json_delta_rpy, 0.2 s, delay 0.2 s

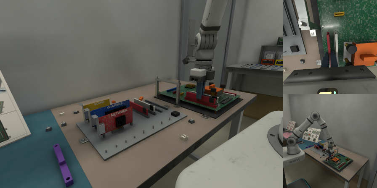R 451 -254 53, 0 0 -100, 12 -99 0, 6. Base. Camera 83 274 268, 81 -50 -32, -54 -84 -3

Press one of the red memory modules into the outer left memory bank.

{"arm": {"grip": 0.19}}
